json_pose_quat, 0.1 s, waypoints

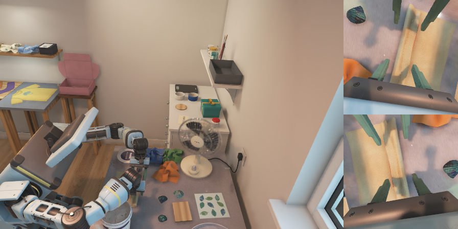R 619 -53 41, 0 35 -94, 100 -1 0, 60. L 620 63 40, 0 -35 -94, -100 1 0, 60. Base. Camera 786 -988 1129, 0 86 -52, 100 3 6
{"right": {"position": [0.619, -0.053, 0.041], "rotation": [0.126, -0.698, -0.693, -0.128], "gripper": 0.060}, "left": {"position": [0.620, 0.063, 0.040], "rotation": [0.126, 0.694, -0.698, 0.125], "gripper": 0.060}, "base": [0.000, 0.000, 0.000]}

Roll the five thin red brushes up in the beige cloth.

{"right": {"position": [0.617, -0.053, 0.033], "rotation": [0.121, -0.698, -0.694, -0.128]}, "left": {"position": [0.618, 0.063, 0.034], "rotation": [0.119, 0.693, -0.700, 0.126]}}
